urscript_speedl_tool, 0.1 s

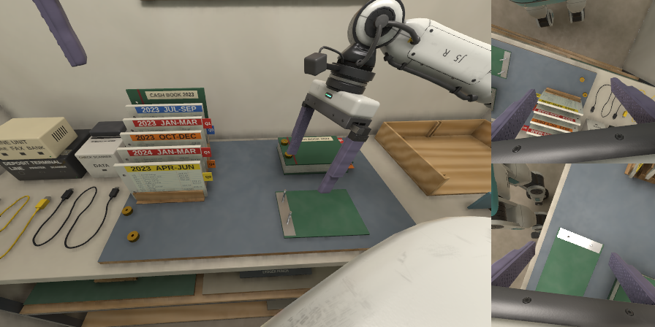R 136 296 304, -21 96 -17, -27 11 96, 128. L -202 38 144, 0 100 0, -87 0 -50, 128. Base. Head -30 43. Camera 496, 0 69 73, 100 0 0

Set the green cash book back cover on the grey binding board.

speedl(in_tool([0.045, 0.004, 0.036, -0.16, -0.33, 0.28]), a=5) # right
rq_move(0) # right
speedl(in_tool([0.000, 0.000, 0.000, 0.00, 0.00, 0.00]), a=5) # left
rq_move(0) # left
set_base([0.000, 0.000, 0.00])
set_head([0.00, 0.00])
